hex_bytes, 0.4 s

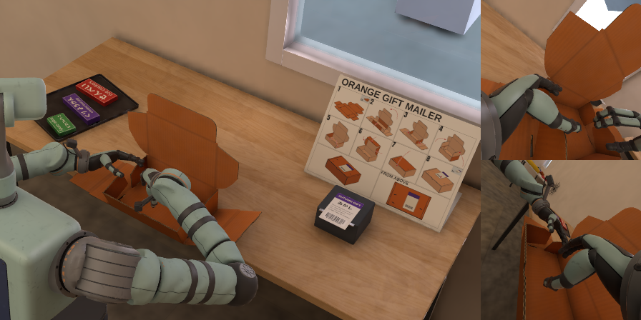R -158 1225 1278, -11 96 26, -37 -28 89, 55, tips 12 7 105, 18 74 105, 4 74 105. L -220 1232 1380, 84 3 -55, -53 -16 -83, 70, tips 13 1 105, 17 -83 106, 5 -80 105. Base. Camera 1323, 4 65 76, 100 -6 0

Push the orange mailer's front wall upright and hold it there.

99A6D77C95247FB80D59B80179C8068008198008007F9801800800800800800800B7980E6F37DD7F98E380F80485D7FA800800800
